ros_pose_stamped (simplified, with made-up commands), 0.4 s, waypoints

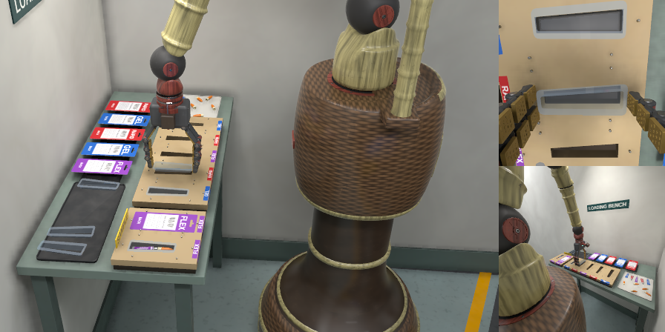R 519 143 57, 0 0 -100, 100 -4 0, 103. Camera 339 1397 871, -1 -84 -54, -100 -1 3
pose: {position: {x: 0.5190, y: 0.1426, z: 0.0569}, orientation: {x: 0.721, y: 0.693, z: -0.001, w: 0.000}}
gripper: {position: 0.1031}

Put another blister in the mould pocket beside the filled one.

pose: {position: {x: 0.5190, y: 0.1406, z: 0.0549}, orientation: {x: 0.718, y: 0.696, z: -0.004, w: -0.001}}
gripper: {position: 0.1010}
